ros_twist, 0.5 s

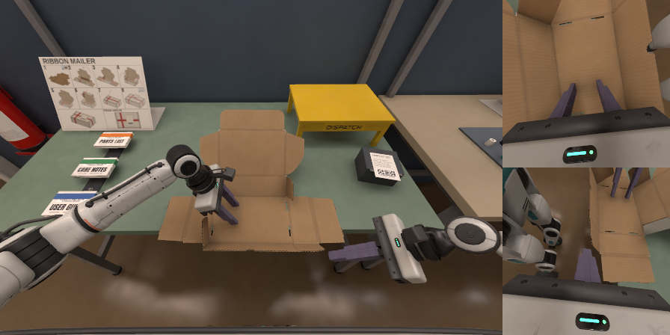R 294 -218 46, 7 66 -74, 99 -11 0, 0. L 433 54 18, 0 -37 -93, -100 2 0, 50. Base. Head 0 50. Camera 146 0 577, 65 0 -76, 0 -100 0

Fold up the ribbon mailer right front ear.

right_twist: {linear: {x: 0.089, y: 0.087, z: 0.023}, angular: {x: 0.00, y: 0.00, z: 0.00}}
right_gripper: {position: 0.000}
left_twist: {linear: {x: 0.000, y: 0.000, z: 0.000}, angular: {x: 0.00, y: 0.00, z: 0.00}}
left_gripper: {position: 0.051}
cmd_vel: {linear: {x: 0.000, y: 0.000}, angular: {z: 0.000}}
head: {pan: 0.00, tilt: 0.00}
